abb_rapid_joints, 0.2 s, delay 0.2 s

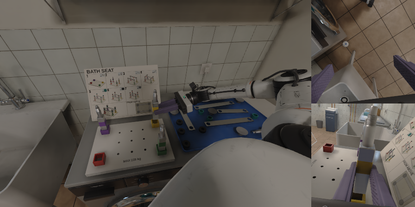R joints 92 92 -125 86 5 58 -119, 455 -398 128, 57 78 -25, 81 -59 0, 27. L joints 117 52 -90 107 -67 105 -93, 400 240 286, 0 0 -100, -48 88 0, 128. Torso joints 388. Base. Head -46 37. Camera 131 -62 521, 56 -57 -60, -72 -70 0
T_ROB_R: MoveAbsJ [92.5,91.8,-124.7,86.0,5.4,57.7,-119.2], vmax, fine, tool0;
T_ROB_R: g_MoveTo 27.3;
T_ROB_L: MoveAbsJ [117.2,52.2,-89.7,107.1,-67.0,105.4,-93.1], vmax, fine, tool0;
T_ROB_L: g_MoveTo 128.0;
Set_torso [388.0];
Set_base [0.0,0.0,0.0];
Set_head [-45.8,37.1];

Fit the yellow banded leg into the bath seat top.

T_ROB_R: MoveAbsJ [91.9,91.4,-125.1,85.6,6.3,57.9,-120.2], vmax, fine, tool0;
T_ROB_R: g_MoveTo 0.3;
